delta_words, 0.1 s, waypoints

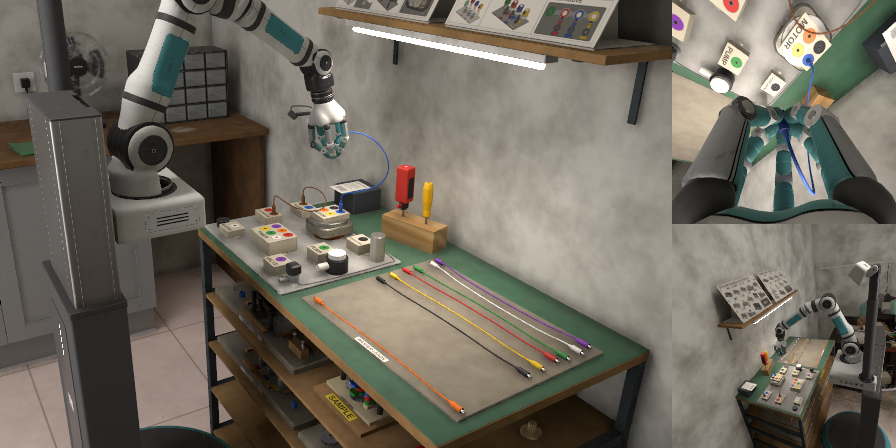R 5 530 1798, 20 98 5, 93 -21 29, 4, tips 0 -14 143, 11 -3 146, 5 7 144, -5 6 144, -10 -4 146. Base. Camera 817, 1 38 92, 100 -2 0

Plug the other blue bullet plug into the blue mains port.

R left 40 down 50 away 100 tipnear 1 cw 21 tipright 4 open 28t500526480i456512452m477468461r523468461l540515456 B500500500
